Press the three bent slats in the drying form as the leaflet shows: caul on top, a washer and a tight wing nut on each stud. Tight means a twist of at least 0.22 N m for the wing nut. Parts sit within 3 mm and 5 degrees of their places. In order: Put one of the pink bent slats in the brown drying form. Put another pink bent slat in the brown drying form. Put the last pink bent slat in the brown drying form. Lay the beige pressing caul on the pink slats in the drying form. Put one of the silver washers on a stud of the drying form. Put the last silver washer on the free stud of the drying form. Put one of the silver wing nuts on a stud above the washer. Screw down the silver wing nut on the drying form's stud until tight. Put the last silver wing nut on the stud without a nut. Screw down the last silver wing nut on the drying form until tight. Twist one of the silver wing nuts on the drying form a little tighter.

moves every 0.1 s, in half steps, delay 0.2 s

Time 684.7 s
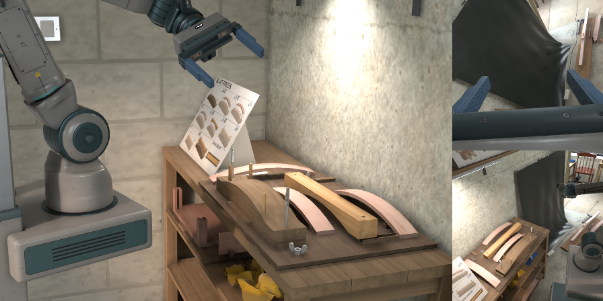C515 R509542539562546437422542454110e393495544

hold
B501500495
B505500482
B510500462
B514499444
R501500498 B517499432
B518499428
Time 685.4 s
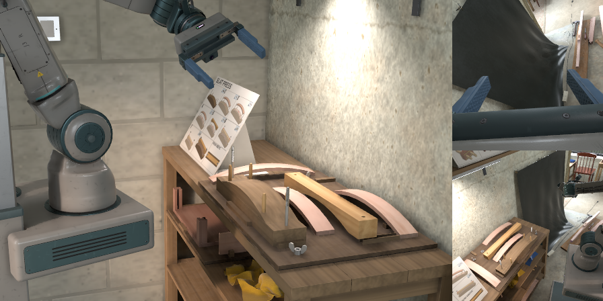C515 R509542534558546433419542458110e394495546

B518499431
B516499437
B513499450
R500500500 B509500467
hold
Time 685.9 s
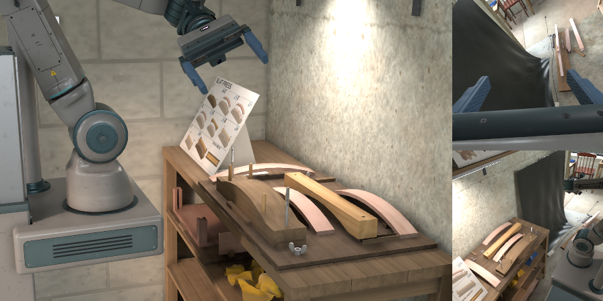C515 R507542517541546421412542478110e398495555

R500500502
R500500502
hold
hold
hold
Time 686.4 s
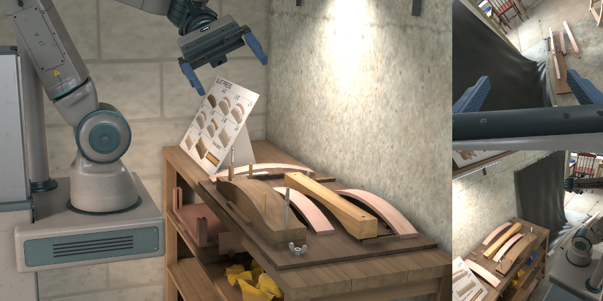C515 R507542514538546420411542482110e399495557

R500500502
R506506508502506500500
R514514518504514500500
R524524532508524500500
R531534542510532500496
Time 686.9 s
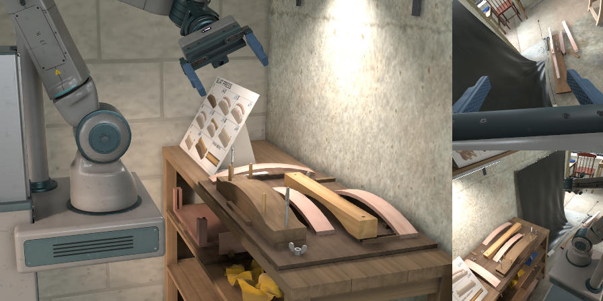C515 R507543515536547419411542485110e400494558

R535538547512536500500
R539540551512538500500
R539540553514538498500
R537542553514540498497
R537542553514540498507
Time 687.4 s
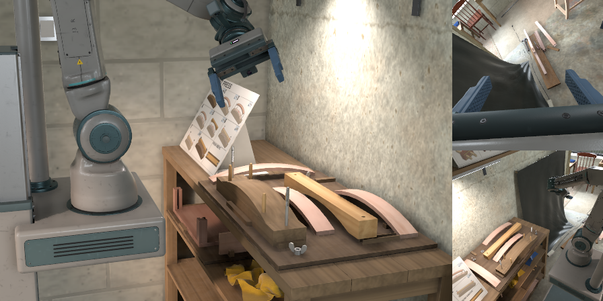C515 R515551526512554417411542515106e424487566

R537542553512538498500
R539540555512538496500
R539540555512538494496
R539540555514538494500
R539542555514538494500
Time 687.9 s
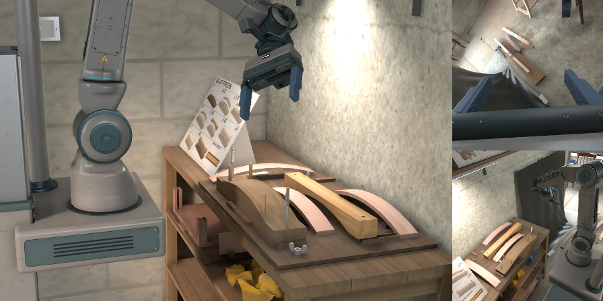C515 R525561540486563424423541548103e452486575

R539542557512540494500
R541542557512540494497
R541542557512538494507
R541542557512538494500
R541542559510538494500
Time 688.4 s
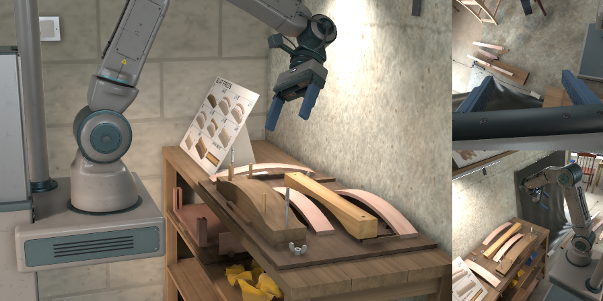C515 R535572555466572439446538575096e473493582

R543542561510540494496
R545542561510540494500
R545544561510540494500
R545544563510540494500
R545544563510540496496
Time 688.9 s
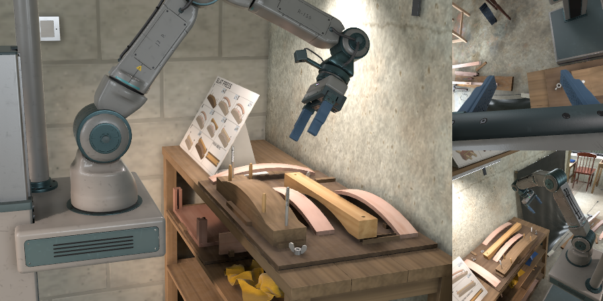C515 R546582570452578460477533592092e491503587

R545542561510540496500
R545542561510540496500
R547542563510540496500
R547542565510540496497
R547542563510540496500
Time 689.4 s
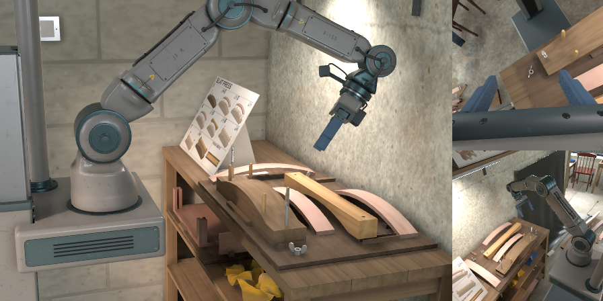C515 R557593586445582485511526596088e505515590

R547542563510540498500
R547542563510540498500
R549542563510540498496
R549540565510540496500
R551540563510540496500
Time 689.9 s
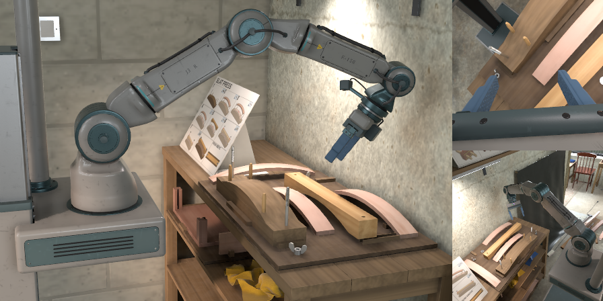C515 R569603602445583510544518588081e516529590

R551542563510540496500
R553542561510542494496
R551540561510540494500
R551538559510540494500
R549540557508538494500
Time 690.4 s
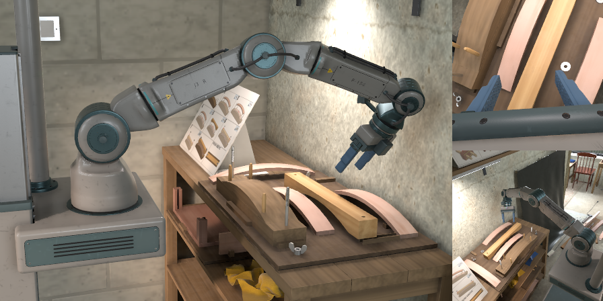C515 R582613618456583535572510568077e523541590

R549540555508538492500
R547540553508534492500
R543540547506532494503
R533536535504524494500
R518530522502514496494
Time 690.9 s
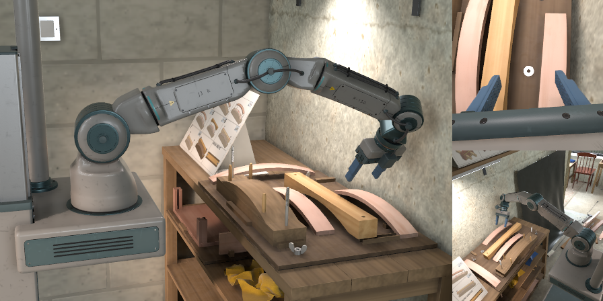C515 R594623632473581552590503543077e526549591

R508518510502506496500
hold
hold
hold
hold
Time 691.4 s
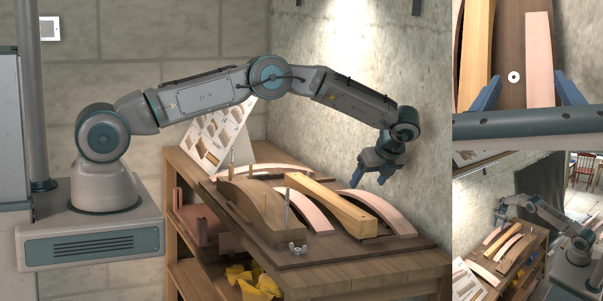C515 R597629636479581555594500534074e527553592

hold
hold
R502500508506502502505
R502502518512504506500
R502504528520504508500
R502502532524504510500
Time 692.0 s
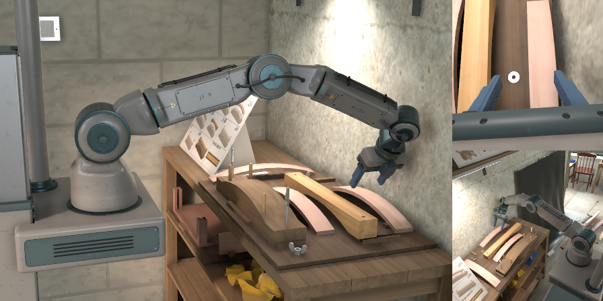C515 R597628636480580556594500534075e527553592

R502500530522504508500
R502502520516504506500
R500502512
R500500504504502500504
hold
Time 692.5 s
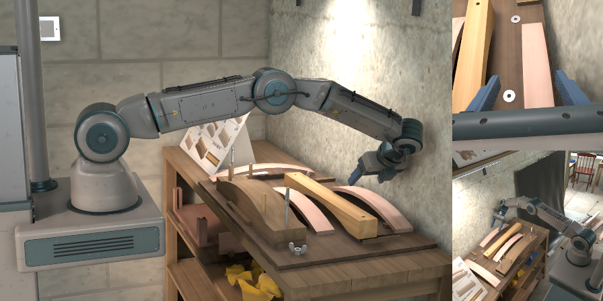C515 R598629643477568569595501531079e530560589

hold
R500500500500500500497
hold
hold
R500516500
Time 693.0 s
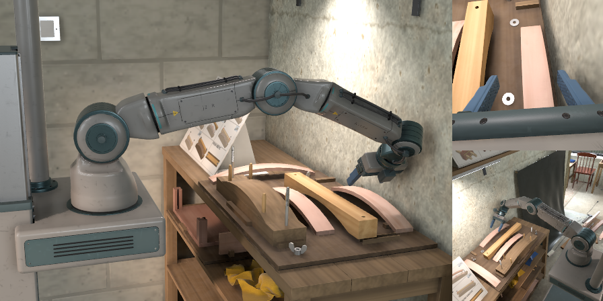C515 R598629643477567571595500530081e530560589

R502532500500498498500
R502540500
R502538500
R500530500
R500526500
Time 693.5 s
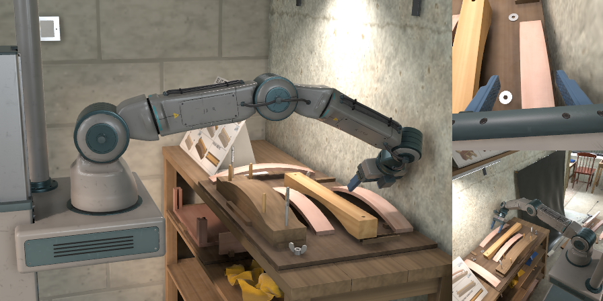C515 R599634644477567570595500531080e531564589

R500514500
R500506500
hold
R500500500500500500460
R500500500500500500460
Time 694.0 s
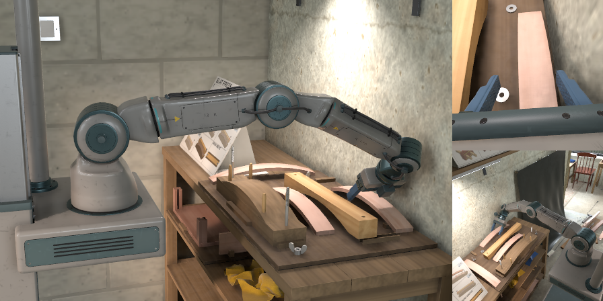C515 R599639644477567570595500531080e531568589

R498500500500500500468
hold
R500498500
R500482500
R500462500
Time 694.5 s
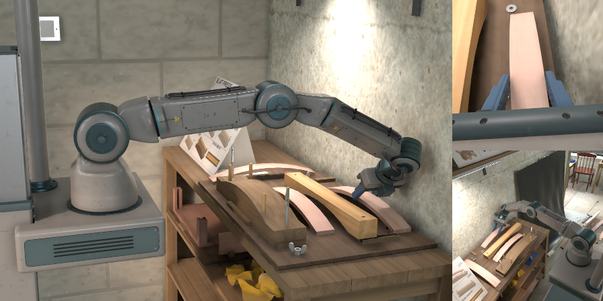C515 R599639644478567570595500531050e531567589

R500438500
R500426500
R500420500
R496420500
R488420498e482442506
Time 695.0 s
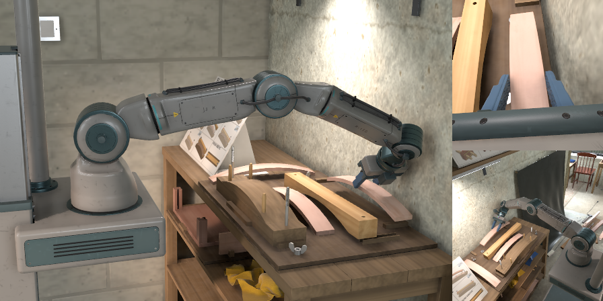C515 R599629644478567570595499531050e530561589

R478418496
R460422495
R442430493
R422448489
R408464487
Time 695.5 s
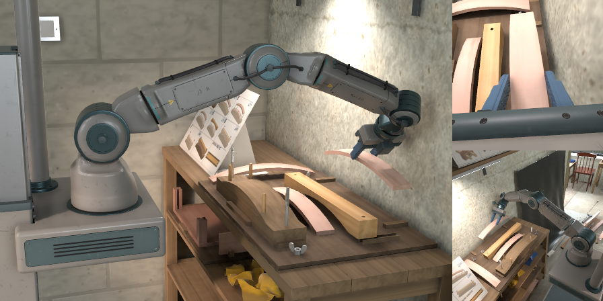C515 R594609643478567571595499531050e524544589

R396480488
R392492488
R388498488
R388500486
R390498486500498502500
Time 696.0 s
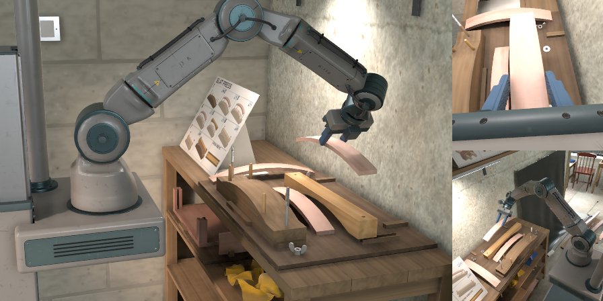C515 R571601640478567571595499530050e509518587

R392498488
R396500488
R400500490500498500500
R408502489
R418504491
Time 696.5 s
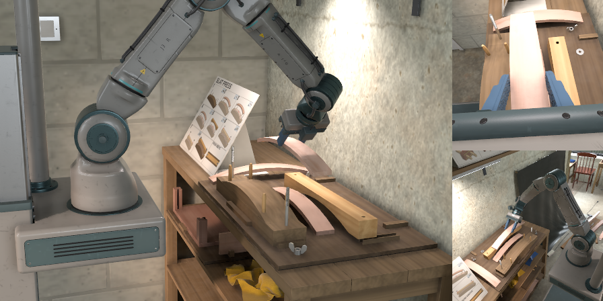C515 R543601637477567570595500531050e493503584

R440510493
R462512495
R484508498
hold
hold
